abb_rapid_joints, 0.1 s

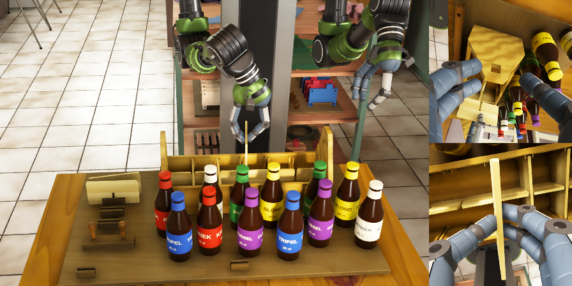R joints -20 13 105 33 -101 116, 511 -16 950, 8 -9 -99, 7 -99 9, 0, tips 0 -10 144, 12 7 146, -12 6 146. L joints 18 -2 137 12 -93 -166, 451 271 1033, 10 -29 -95, 94 34 0, 38, tips 0 28 145, 12 -27 146, -12 -27 146. Torso joints 664. Base. Camera 1645 1 1599, -86 -7 -51, -8 100 0
T_ROB_R: MoveAbsJ [-20.1,13.4,104.9,32.9,-101.5,116.3], vmax, fine, tool0;
T_ROB_R: g_MoveTo 0.0;
T_ROB_R: Set_thumb [0.0,-9.8,143.8];
T_ROB_R: Set_index [11.5,6.7,145.7];
T_ROB_R: Set_middle [-11.5,5.6,146.5];
T_ROB_L: MoveAbsJ [17.8,-1.9,137.1,12.1,-93.3,-165.8], vmax, fine, tool0;
T_ROB_L: g_MoveTo 38.4;
T_ROB_L: Set_thumb [0.0,28.4,145.2];
T_ROB_L: Set_index [11.5,-27.1,146.2];
T_ROB_L: Set_middle [-11.5,-27.2,146.3];
Set_torso [664.2];
Set_base [0.0,0.0,0.0];

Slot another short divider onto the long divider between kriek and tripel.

T_ROB_R: MoveAbsJ [-20.1,12.5,101.7,33.7,-99.9,111.0], vmax, fine, tool0;
T_ROB_R: g_MoveTo 0.4;
T_ROB_R: Set_thumb [0.0,8.8,133.9];
T_ROB_R: Set_index [11.5,-8.1,138.4];
T_ROB_R: Set_middle [-11.5,-10.9,138.4];
T_ROB_L: g_MoveTo 38.6;
T_ROB_L: Set_thumb [0.0,28.1,145.1];
T_ROB_L: Set_index [11.5,-27.7,146.1];
T_ROB_L: Set_middle [-11.5,-27.7,146.2];
Set_base [0.0,-0.1,0.0];
